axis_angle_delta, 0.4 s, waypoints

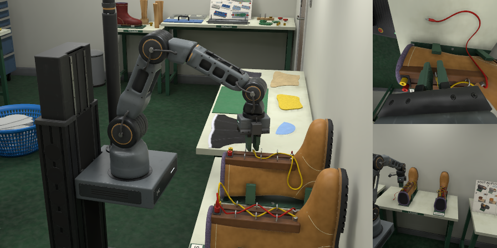R 492 -8 161, 0 0 -100, 92 38 0, 13. Base. Camera 668 -1458 799, -25 90 -36, 96 26 0

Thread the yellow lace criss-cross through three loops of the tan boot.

position: 1.6 -3.9 2.1; rotation: -0.92 -0.39 0.00 13.1
base: 0.0 0.0 0.0
